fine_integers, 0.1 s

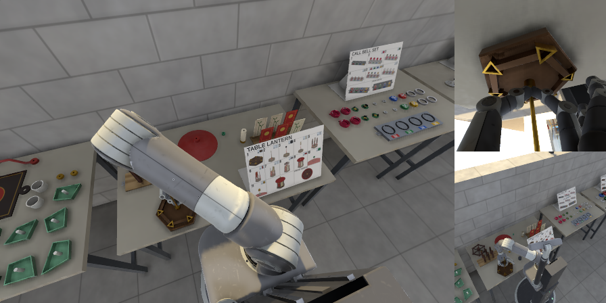R 391 259 819, -49 5 -87, -31 -94 12, 0, tips 0 -8 170, 30 111 167, 0 8 175, -30 112 167. Base. Camera 9 132 1680, 55 -19 -81, -33 -95 0
39148,25901,81938,29523,-5257,-7931,0,0,-814,17013,3034,11063,16730,0,837,17470,-3034,11172,16674,0,0,0

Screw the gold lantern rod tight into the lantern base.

38611,25884,81427,29426,-5313,-7990,0,0,-514,16913,3034,11396,16553,0,-812,16570,-3034,11397,16498,-6,1,3
